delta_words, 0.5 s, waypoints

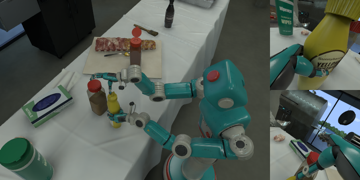R -147 675 558, -60 76 -25, -79 -49 37, 63, tips 10 -19 74, 14 80 75, 3 81 76, -8 82 73, -19 78 60. L -98 831 539, -44 37 82, 88 0 48, 47, tips 10 -1 82, 14 -59 84, 3 -57 83, -8 -58 80, -19 -59 72. Camera 949, 0 78 63, 100 -1 0

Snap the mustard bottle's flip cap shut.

R right 10 down 6 away 4 tipaway 0t499499499i500500500m500500500r500500500l500500500 L right 1 tipaway 0 close 15t502470496i500506500m500510499r500505500l500501500
